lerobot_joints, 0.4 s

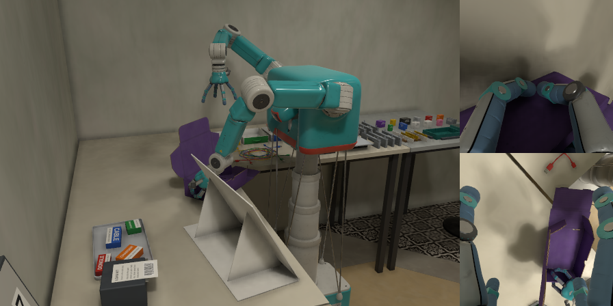R joints 123 76 -100 127 121 -80 -22, 330 -235 1144, -2 -2 -100, 1 100 -2, 126, tips 0 -76 121, 76 0 122, 0 76 121, -76 0 121. L joints 101 24 -142 89 127 13 -135, 527 75 847, 36 -51 -79, 91 0 41, 13, tips 0 10 122, 10 0 122, 0 -16 123, -16 0 122. Torso joints 489. Base. Camera 837 1508 1538, -28 -90 -34, -95 31 -1
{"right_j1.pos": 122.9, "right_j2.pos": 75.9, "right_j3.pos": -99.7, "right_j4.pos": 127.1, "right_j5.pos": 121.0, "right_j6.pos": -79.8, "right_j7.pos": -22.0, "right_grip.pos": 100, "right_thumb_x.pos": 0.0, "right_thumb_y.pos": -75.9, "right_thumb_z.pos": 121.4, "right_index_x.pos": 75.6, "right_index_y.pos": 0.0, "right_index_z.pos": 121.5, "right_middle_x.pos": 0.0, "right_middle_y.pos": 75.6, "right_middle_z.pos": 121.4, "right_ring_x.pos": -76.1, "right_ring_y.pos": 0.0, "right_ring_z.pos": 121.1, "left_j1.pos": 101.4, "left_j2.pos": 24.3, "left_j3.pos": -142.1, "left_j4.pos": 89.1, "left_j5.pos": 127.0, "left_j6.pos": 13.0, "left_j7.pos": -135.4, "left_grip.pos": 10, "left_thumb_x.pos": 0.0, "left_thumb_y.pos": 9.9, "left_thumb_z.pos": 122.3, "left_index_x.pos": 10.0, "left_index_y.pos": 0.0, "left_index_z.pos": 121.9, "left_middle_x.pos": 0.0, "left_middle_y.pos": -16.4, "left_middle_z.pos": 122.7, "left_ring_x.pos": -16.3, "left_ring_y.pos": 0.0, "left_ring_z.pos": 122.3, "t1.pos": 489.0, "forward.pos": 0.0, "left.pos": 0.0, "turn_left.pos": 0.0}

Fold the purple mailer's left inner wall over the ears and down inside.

{"right_j1.pos": 122.9, "right_j2.pos": 75.9, "right_j3.pos": -99.7, "right_j4.pos": 127.1, "right_j5.pos": 121.0, "right_j6.pos": -79.8, "right_j7.pos": -22.0, "right_grip.pos": 100, "right_thumb_x.pos": 0.0, "right_thumb_y.pos": -75.7, "right_thumb_z.pos": 121.5, "right_index_x.pos": 76.3, "right_index_y.pos": 0.0, "right_index_z.pos": 121.3, "right_middle_x.pos": 0.0, "right_middle_y.pos": 75.9, "right_middle_z.pos": 121.1, "right_ring_x.pos": -76.0, "right_ring_y.pos": 0.0, "right_ring_z.pos": 121.2, "left_j1.pos": 101.4, "left_j2.pos": 24.4, "left_j3.pos": -142.1, "left_j4.pos": 89.1, "left_j5.pos": 126.9, "left_j6.pos": 13.0, "left_j7.pos": -135.4, "left_grip.pos": 17, "left_thumb_x.pos": 0.0, "left_thumb_y.pos": 14.5, "left_thumb_z.pos": 122.5, "left_index_x.pos": 14.6, "left_index_y.pos": 0.0, "left_index_z.pos": 122.2, "left_middle_x.pos": 0.0, "left_middle_y.pos": -21.1, "left_middle_z.pos": 123.1, "left_ring_x.pos": -21.0, "left_ring_y.pos": 0.0, "left_ring_z.pos": 122.6, "t1.pos": 489.0, "forward.pos": 0.2, "left.pos": 0.0, "turn_left.pos": 0.0}
